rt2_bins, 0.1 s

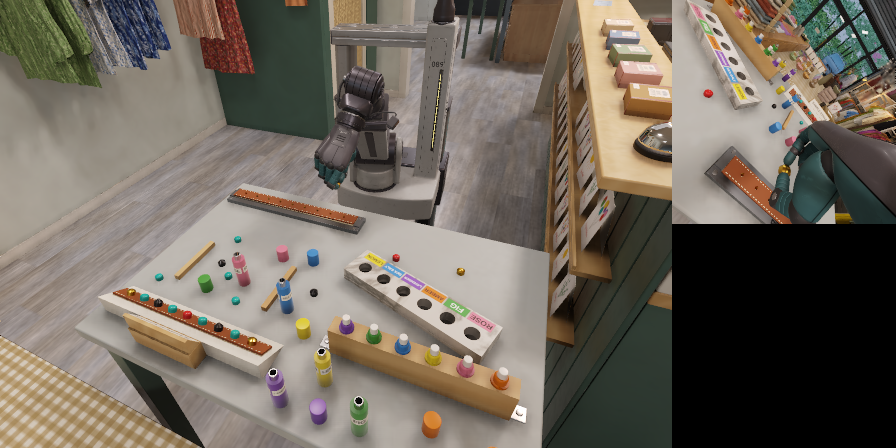R 529 35 102, -2 -21 -98, 100 -8 0, 0, tips 17 35 104, 19 61 104, 7 33 78, -8 30 70, -17 31 62. Base. Camera 1221 309 581, -73 -29 -62, -34 94 -5

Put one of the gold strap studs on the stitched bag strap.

0 128 128 124 128 128 128 254 128 128 128 128 128 128 128 128 128 128 128 128 128 128 128 128 128 128
